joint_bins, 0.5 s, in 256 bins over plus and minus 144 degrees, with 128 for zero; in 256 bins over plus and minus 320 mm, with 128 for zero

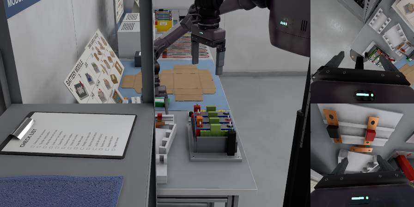R joints 37 64 -67 58 -53 25 8, 441 -448 67, 16 46 -87, -94 34 1, 89. L joints 122 5 -112 79 -78 34 161, 511 -6 439, 0 0 -100, 0 -100 0, 110. Torso joints 915. Base. Camera 1205 872 829, -45 -78 -42, -86 51 -2

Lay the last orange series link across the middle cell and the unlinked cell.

121 131 133 133 135 128 137 207 128 128 128 128 128 128 128 255 128 128 128 128
